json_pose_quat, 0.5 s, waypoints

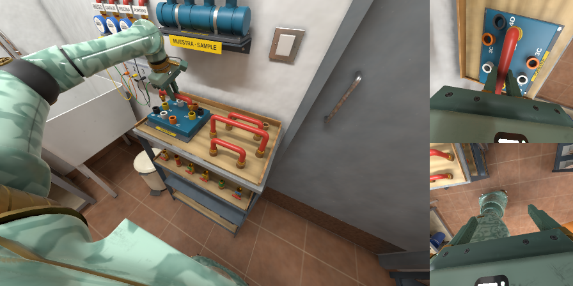R 319 -199 352, 0 0 -100, 0 -100 0, 110. L 579 406 138, 24 -2 -97, -97 8 -24, 19. Camera 157 33 444, 61 28 -74, 42 -91 0
{"right": {"position": [0.319, -0.199, 0.352], "rotation": [0.000, 1.000, 0.000, -0.001], "gripper": 0.110}, "left": {"position": [0.579, 0.406, 0.138], "rotation": [0.081, -0.673, 0.729, -0.091], "gripper": 0.019}}

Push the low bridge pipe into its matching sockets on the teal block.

{"left": {"position": [0.578, 0.404, 0.131], "rotation": [0.081, -0.677, 0.726, -0.090], "gripper": 0.000}}
